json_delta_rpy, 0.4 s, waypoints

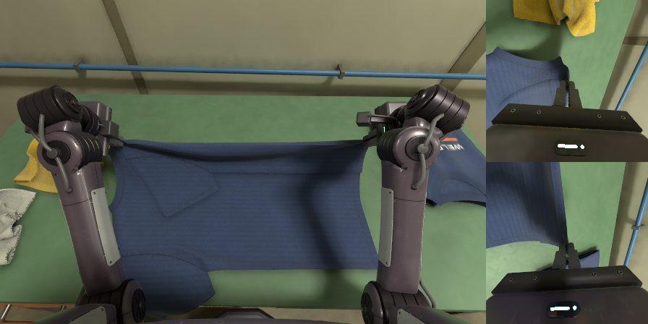R 541 -319 955, 49 0 -87, 87 0 49, 5. L 542 318 955, 49 0 -87, 87 0 49, 5. Base. Head 0 52. Camera 129 0 1397, 61 0 -79, 0 -100 0

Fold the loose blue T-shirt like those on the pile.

{"right": {"position": {"x": 28.5, "y": -2.1, "z": -24.2}, "rotation": {"roll": 0.1, "pitch": 4.9, "yaw": 0.0}, "grip": 0.06}, "left": {"position": {"x": 30.5, "y": -1.2, "z": -23.4}, "rotation": {"roll": 0.0, "pitch": 4.9, "yaw": 0.0}, "grip": 0.06}, "base": {"forward": -0.2, "left": 0.0, "turn_left": 0.0}}
